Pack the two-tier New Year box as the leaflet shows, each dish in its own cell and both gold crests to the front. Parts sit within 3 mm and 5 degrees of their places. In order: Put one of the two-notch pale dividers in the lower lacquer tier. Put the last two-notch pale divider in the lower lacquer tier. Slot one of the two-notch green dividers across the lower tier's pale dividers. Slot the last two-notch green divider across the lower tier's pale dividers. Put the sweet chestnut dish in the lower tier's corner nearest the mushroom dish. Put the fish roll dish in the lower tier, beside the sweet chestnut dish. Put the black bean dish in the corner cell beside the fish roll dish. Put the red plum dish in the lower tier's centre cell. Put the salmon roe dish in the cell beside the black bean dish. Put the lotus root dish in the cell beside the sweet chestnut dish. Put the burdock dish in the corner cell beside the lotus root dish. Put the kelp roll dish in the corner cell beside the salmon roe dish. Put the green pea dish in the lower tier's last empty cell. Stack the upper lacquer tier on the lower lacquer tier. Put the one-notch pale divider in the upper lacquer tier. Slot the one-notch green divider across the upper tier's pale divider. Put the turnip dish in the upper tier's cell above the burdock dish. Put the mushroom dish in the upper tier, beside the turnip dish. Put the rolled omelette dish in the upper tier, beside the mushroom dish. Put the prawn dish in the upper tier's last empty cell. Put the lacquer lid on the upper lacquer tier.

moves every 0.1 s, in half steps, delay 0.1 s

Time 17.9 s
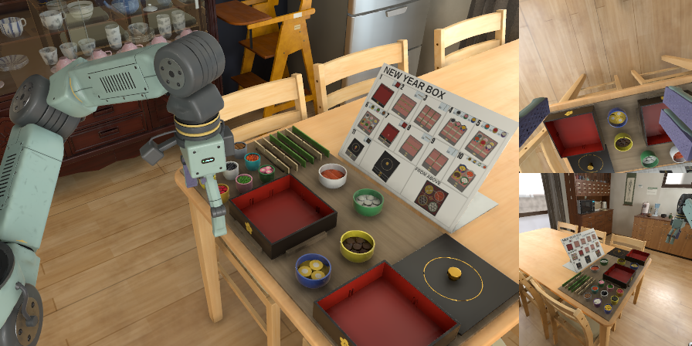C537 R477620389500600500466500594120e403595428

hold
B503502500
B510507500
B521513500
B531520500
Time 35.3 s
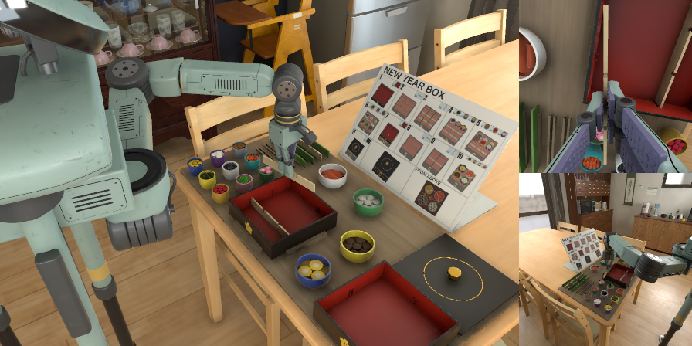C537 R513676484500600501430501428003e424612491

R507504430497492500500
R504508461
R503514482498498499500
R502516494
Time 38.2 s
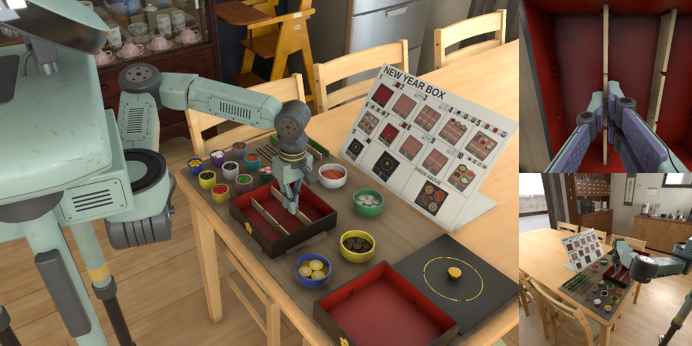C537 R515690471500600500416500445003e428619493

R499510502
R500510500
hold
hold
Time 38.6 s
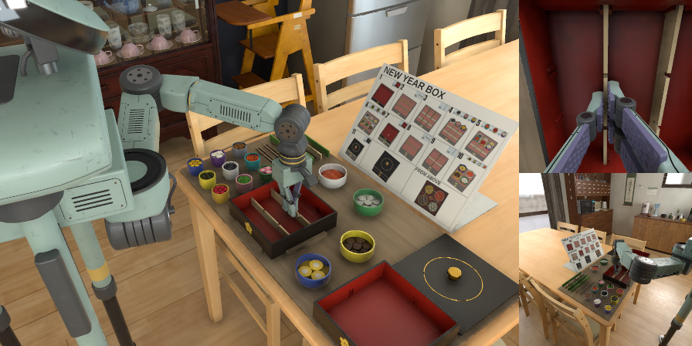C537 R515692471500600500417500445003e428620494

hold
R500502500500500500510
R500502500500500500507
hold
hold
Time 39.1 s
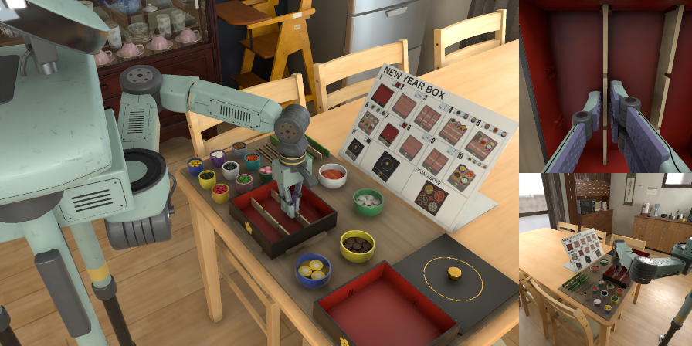C537 R515692471500600500416500445013e428620494

R500492500
R500480500
R500458500500500500504
R499432502
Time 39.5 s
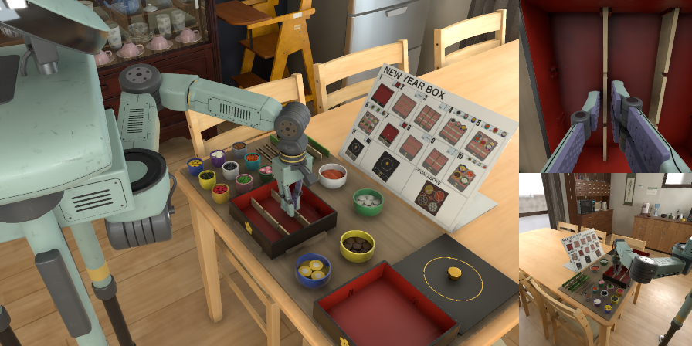C537 R515690470500600500416500445013e428619493

R498430509
R500454523
R501476548
R499492582
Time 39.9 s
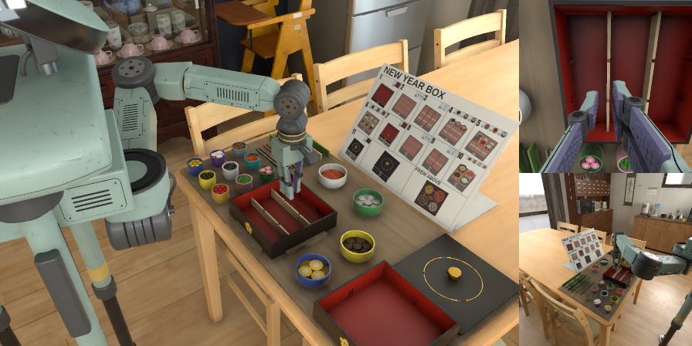C537 R515677476500600500416500445017e425614492

R499500609
R501502623
R501500630
R500500634
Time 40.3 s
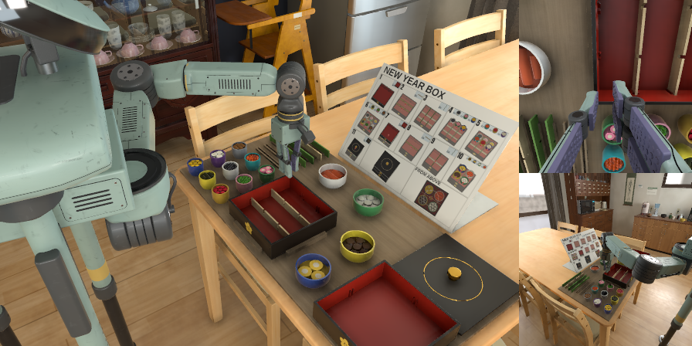C537 R515677497500600499416500445017e424616492

R499500632
R500500634
R501502626
R501502613
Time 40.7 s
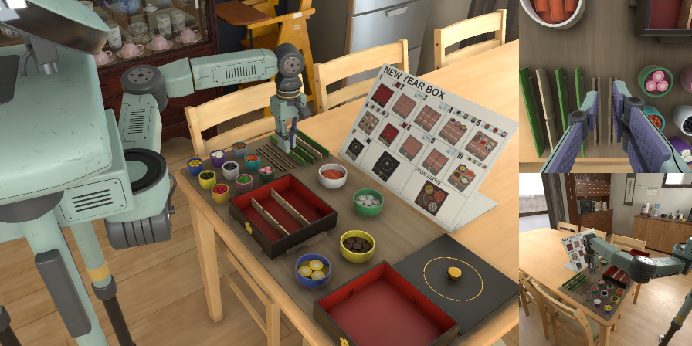C537 R514677528500600498417499445017e431621494

R502502591
R502502561
R501506533504500501500
R500514513
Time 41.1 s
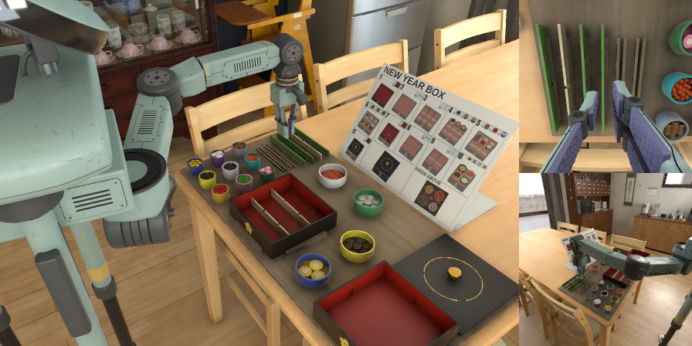C537 R514678542500600499417499445017e438623495

R500514503
hold
hold
R503500500
hold
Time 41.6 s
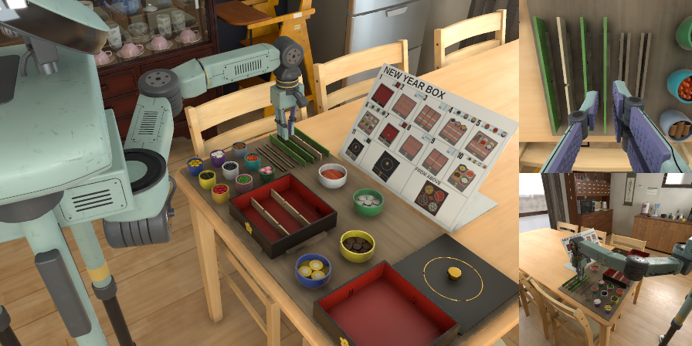C537 R514679542500600500417500445017e438623495

R500502500
R500504500
R500512500
R501524498
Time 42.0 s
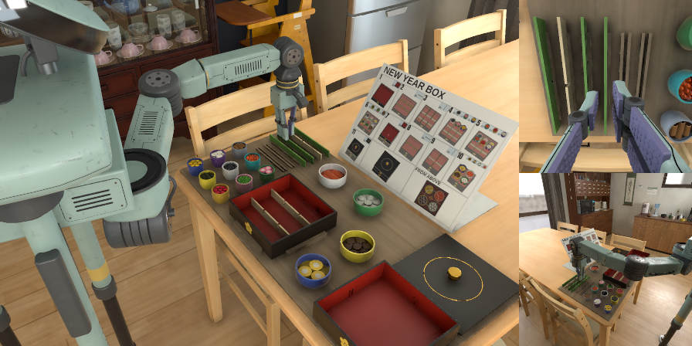C537 R514680542500600500417500445017e438623495

R500536500
R500544500
R500546500
R500542500
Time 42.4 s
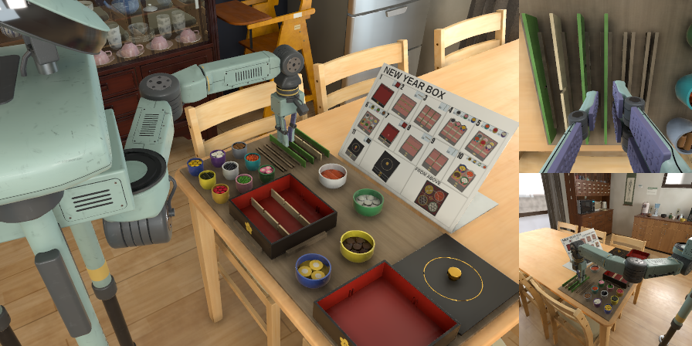C537 R515687542500600500417500445017e437627496

R500530500
R501518498
R500508500500500500483
hold
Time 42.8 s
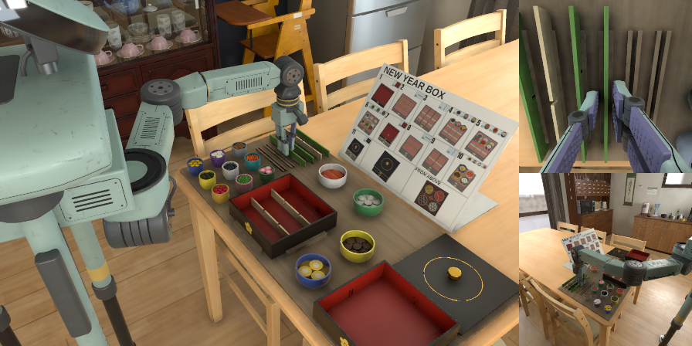C537 R515694542500600500417500445017e437630496

R500502500
hold
hold
hold
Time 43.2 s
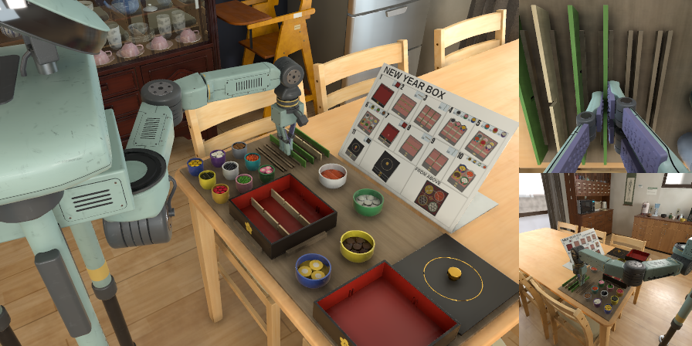C537 R515694542500600500417500445004e437630496

hold
R500488500
R500474500
R500444500
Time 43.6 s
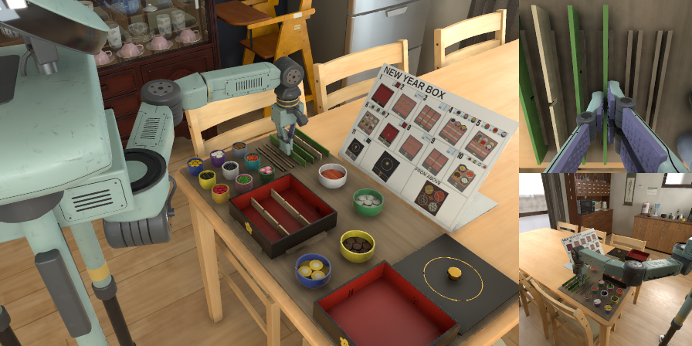C537 R515692542500600500417500445003e437629496

R500424497
R499426482500508500500
R499448462500518500500
R499472432500530500500
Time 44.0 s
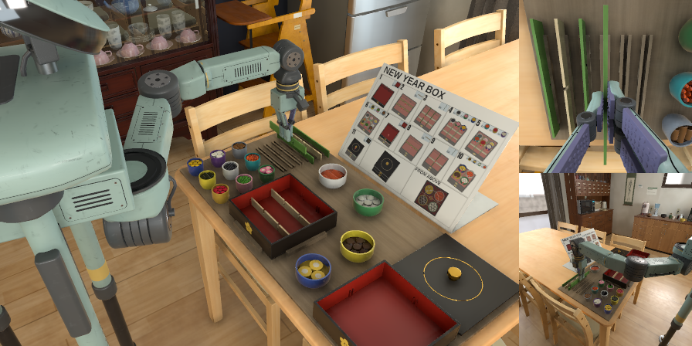C537 R515679540500600501414500448003e435622495

R496490408500542500500
R498498389497552500500
R497502376497556500500
R498502372497558500500
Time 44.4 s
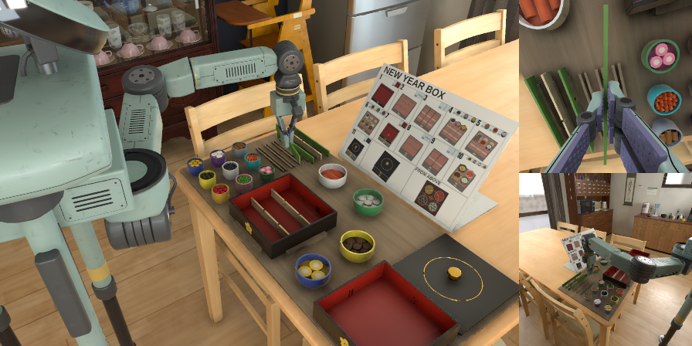C537 R514676520500600501403501478003e426620493

R497500370497558500500
R495500372497558500500
R497502373499558502500
R497502373499558502500
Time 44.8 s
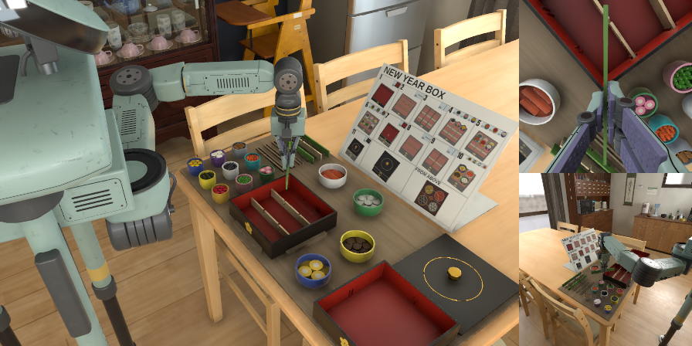C537 R513676493501600501402501519003e423620493

R497500373497558500500
R497500383496554502500
R498500399497546500500
R498504429499532502500
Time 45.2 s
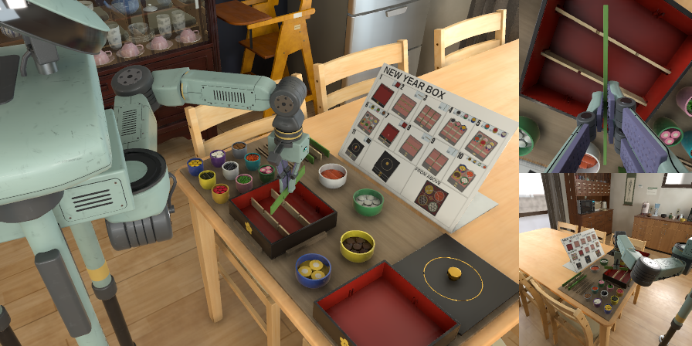C537 R513676470501600501415500553003e425620493

R499508457499520502500
R500514480497510500500
R500516493
R501512498
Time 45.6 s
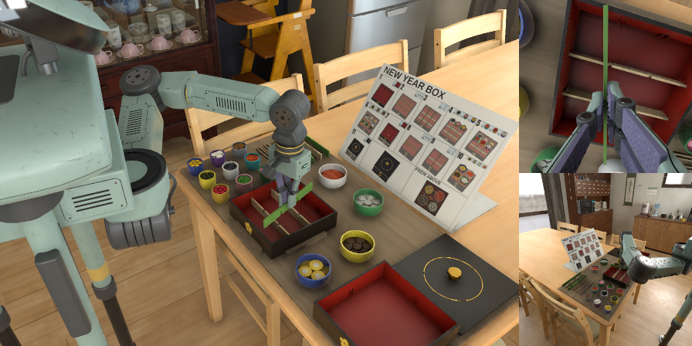C537 R512678460500600500425500566003e429621494

hold
hold
hold
R500502500
R498506499
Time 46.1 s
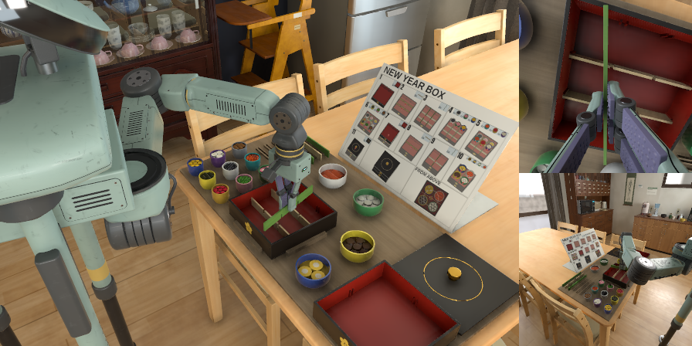C537 R512679459500600500425500566003e429622494

R498510499
R500512500
R500512500500506500500
R500510500500516500500
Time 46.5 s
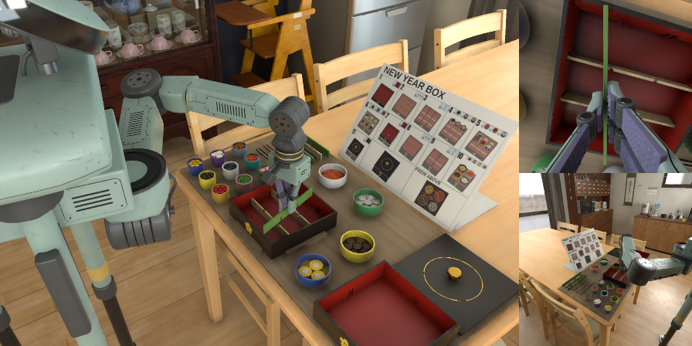C537 R512682459500600500426500568003e429623494

R500510500502524501500
R500512500502526501500
R500512500500524500500
R500510500498520499500
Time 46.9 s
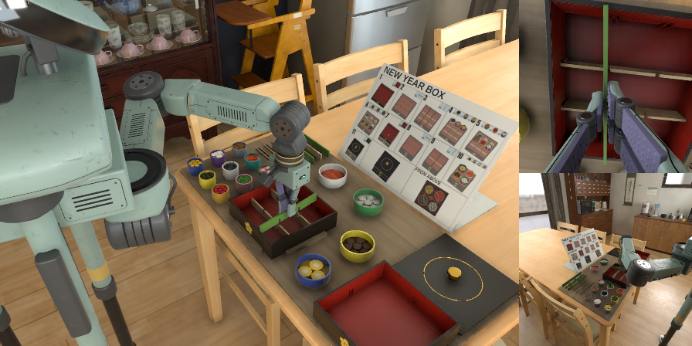C537 R512684459500600500438500578003e429624495

R500510500500514500500
R500512500
R500512500
R500510500
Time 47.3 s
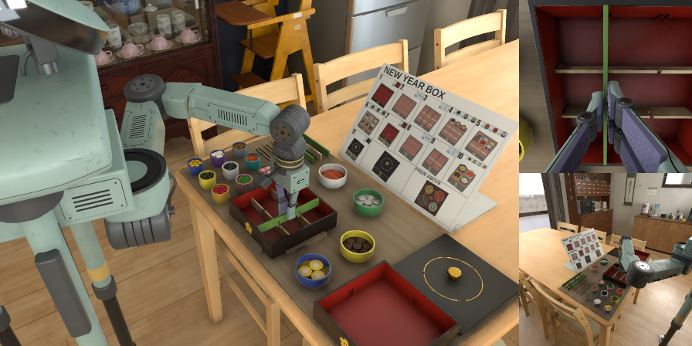C537 R512686459500600500445500583003e430626495

R500510500
R500512500
R500512500
R500512500
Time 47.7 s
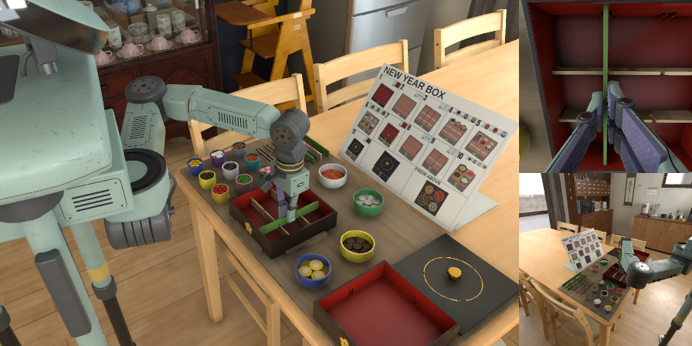C537 R512689459500600500445500583003e430627495

R500510500
R500510500
R500512500
R500512500
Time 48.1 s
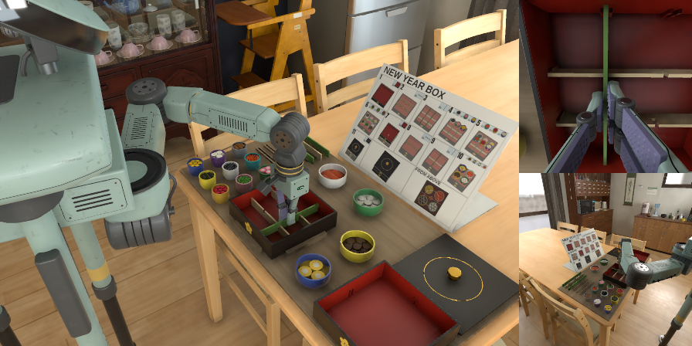C537 R512691459500600500445500583003e430629495

R500508500
hold
hold
R500502500500500500510
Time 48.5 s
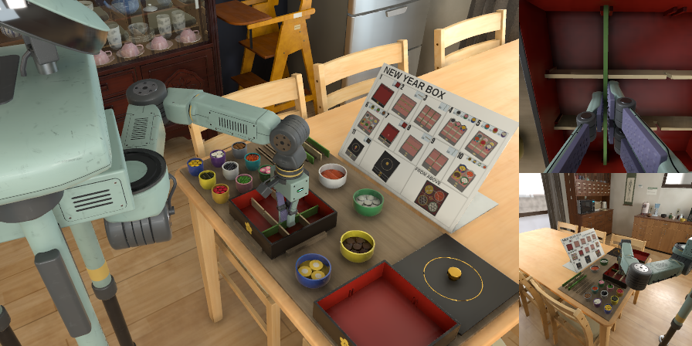C537 R512692459500600500445500583003e430629495

R500502500500500500507
hold
hold
R500492500
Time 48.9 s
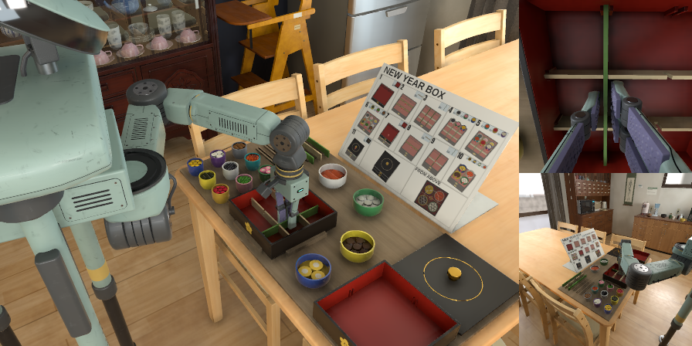C537 R512692459500600500445500583013e430630495

R500480500
R500458500500500500504
R500432500
R500432510500496500500
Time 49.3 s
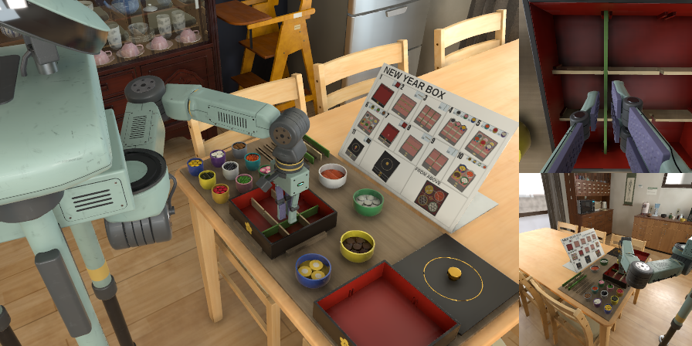C537 R512686459500600500445500583016e429627495

R504452525500488500500
R506478552500474500500
R510492584500456500500
R509498609500444500500
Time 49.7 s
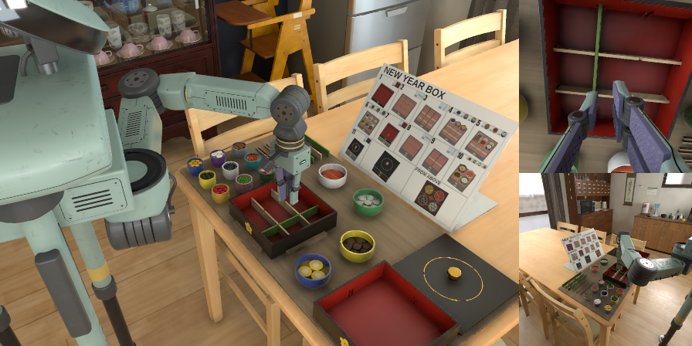C537 R513677467500600500434500575017e428622494

R511500626500434500500
R513500630500432500500
R514500635501430498500
R514502632501432498500
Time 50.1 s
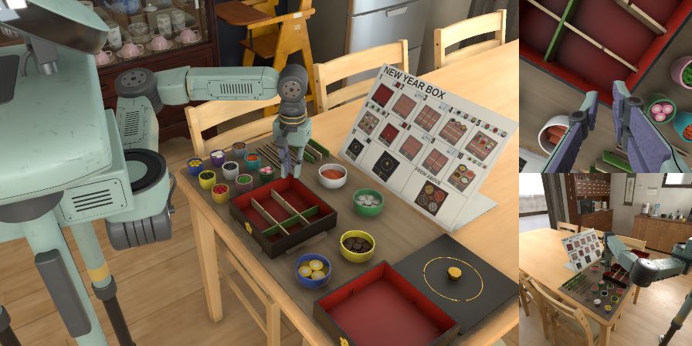C537 R516677494500600499407500536017e425622494

R512502631503432500500
R513500634503430500500
R514500635503430500500
R515500628503434500500
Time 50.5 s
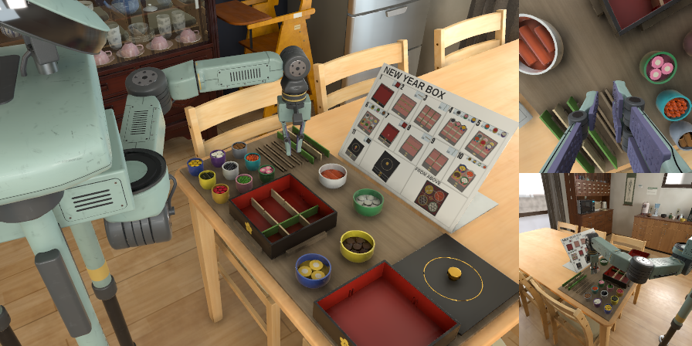C537 R518677521500600499401500487017e431622494

R512502618503438500500
R509502592503452500500
R507502560503468500500
R505508534503482500500
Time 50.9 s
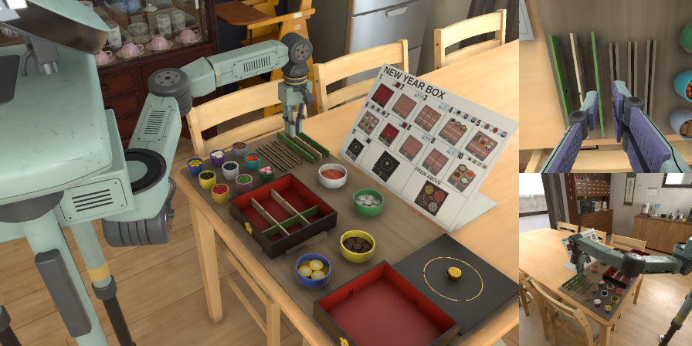C537 R520677544500600499414500449017e443623495

R503516512
R502516504
hold
hold
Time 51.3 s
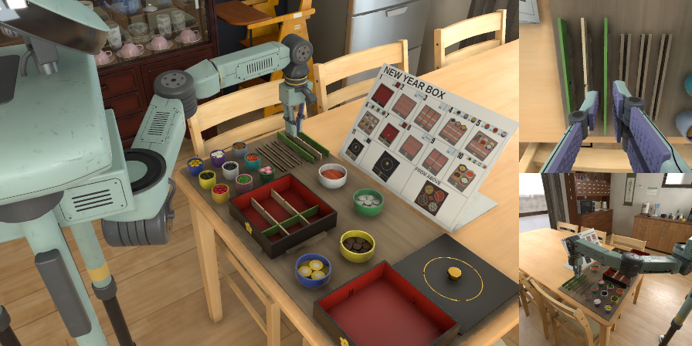C537 R521680547500600500417500445017e446624495

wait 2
R501502498
R501506498
R500518500
R500530500
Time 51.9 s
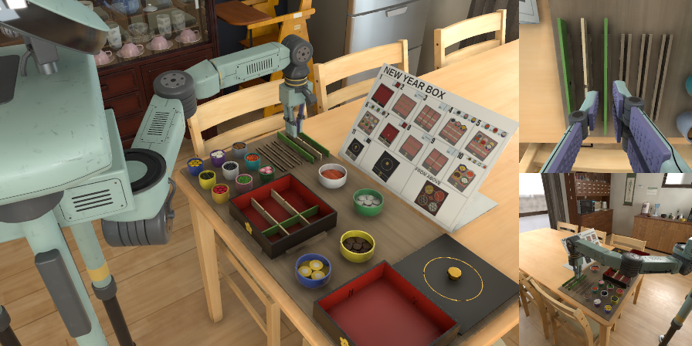C537 R521680546500600500417500445017e446625495

R500542500
R500546500
R500544500
R500534500
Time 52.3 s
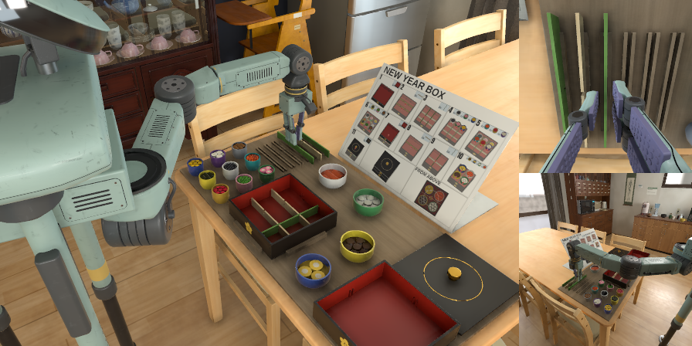C537 R521688546500600500417500445017e446628496

R500524500
R500512500500500500483
R500504500
R500502500
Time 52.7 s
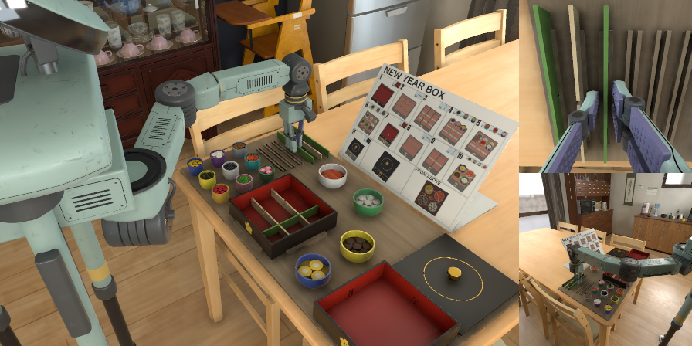C537 R521693546500600500417500445016e445631496

R500502500
hold
hold
hold
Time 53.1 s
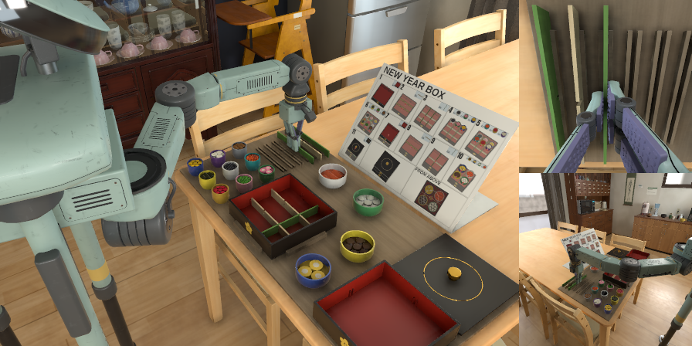C537 R521694546500600500417500445003e445631496

hold
hold
hold
R501502498
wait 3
R500490500
R500472500
